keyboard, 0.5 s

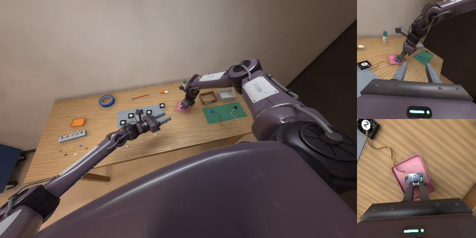R 57 735 546, -15 98 12, 65 1 76, 14. L -71 583 365, 78 22 58, 62 -33 -71, 50. Camera 756, 0 86 51, 100 0 0

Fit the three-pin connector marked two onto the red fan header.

R> r6 s1 z15
